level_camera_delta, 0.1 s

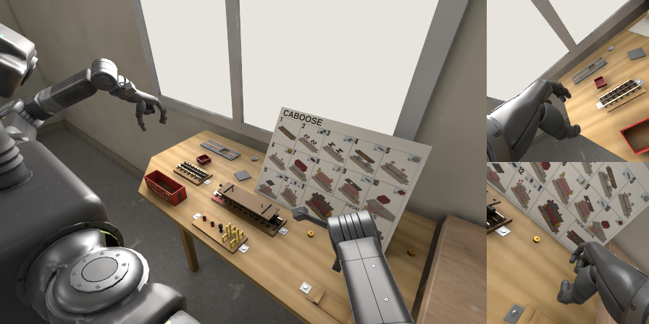R 218 534 369, 0 100 0, 59 0 81, 24, tips 16 20 106, 17 74 107, 6 43 74, -10 40 66, -21 39 60. L -339 389 830, 0 100 0, -64 0 -76, 60, tips 15 -9 124, 24 -84 125, 7 -84 126, -10 -40 66, -21 -39 60. Base. Camera 586, -2 56 82, 100 3 0

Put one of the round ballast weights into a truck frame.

R529512470500506500501t500500500i500500500m500500499r500500500l500500500 Lt500500500i500500500m500500500r500500500l500500500 B500500500
